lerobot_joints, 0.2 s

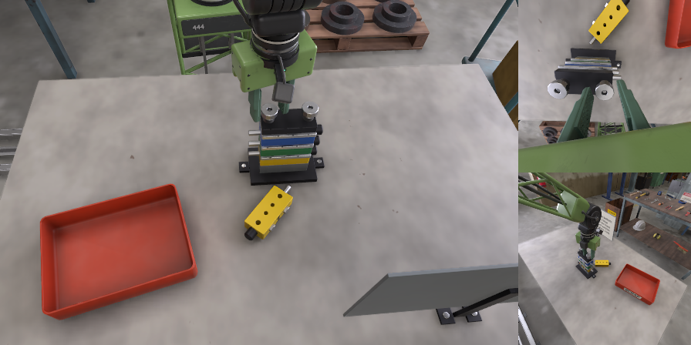R joints -1 26 100 0 54 171, 807 8 168, 0 0 -100, 17 -98 0, 40. Torso joints 631. Base. Camera 1205 -108 638, -52 13 -85, 21 98 3
{"j1.pos": -0.6, "j2.pos": 26.1, "j3.pos": 99.5, "j4.pos": 0.0, "j5.pos": 54.3, "j6.pos": 170.6, "grip.pos": 38, "t1.pos": 631.0, "forward.pos": 0.0, "left.pos": 0.0, "turn_left.pos": 0.0}

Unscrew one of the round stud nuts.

{"j1.pos": -0.6, "j2.pos": 26.2, "j3.pos": 99.6, "j4.pos": 0.0, "j5.pos": 54.1, "j6.pos": 170.6, "grip.pos": 38, "t1.pos": 631.0, "forward.pos": 0.0, "left.pos": -0.2, "turn_left.pos": 0.0}
